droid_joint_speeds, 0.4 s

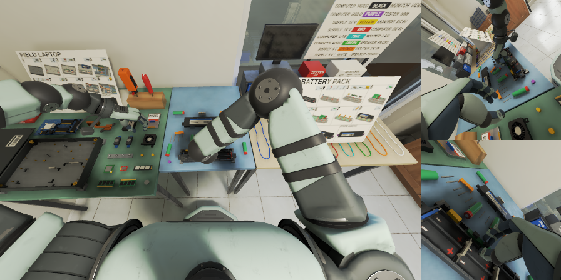R joints 116 -14 51 113 61 25 37, 432 24 25, 4 1 -100, 100 -3 4, 14, tips 12 25 105, 20 52 106, 5 52 105, -8 35 48. L joints 156 49 6 109 13 -40 -97, 447 278 167, 0 -1 -100, -34 94 -1, 24, tips 13 -21 104, 20 -57 105, 5 -58 105, -9 -34 55. Torso joints 690. Base. Head 0 58. Camera 123 2 608, 53 0 -85, 0 -100 0

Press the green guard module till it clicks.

[0.02, 0.01, 0.01, 0.01, 0.00, -0.01, 0.00, 0.82, 0.002, 0.003, 0.000, 0.000, 0.000, 0.000, 0.000, 0.000, 0.000, 0.000, -0.001, 0.014, 0.00, 0.00, 0.00, 0.00, 0.00, 0.00, 0.00, 0.71, 0.000, 0.000, 0.000, 0.000, 0.000, 0.000, 0.000, 0.000, 0.000, 0.000, 0.000, 0.000, 0.000, 0.000, 0.000, 0.000, 0.00, 0.00]
